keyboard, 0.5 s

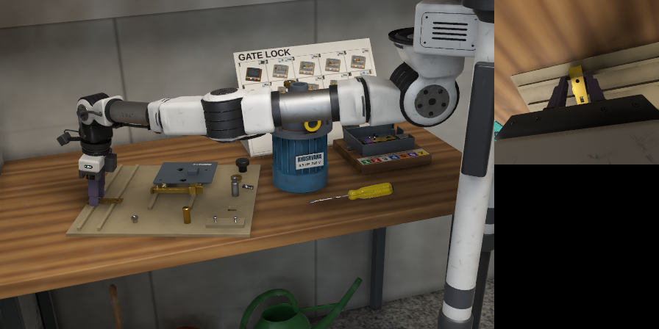R -391 632 1248, -14 99 2, 8 -1 100, 34. Base. Camera 663, -2 41 91, 100 5 0

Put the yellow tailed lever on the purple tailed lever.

> f1 x34
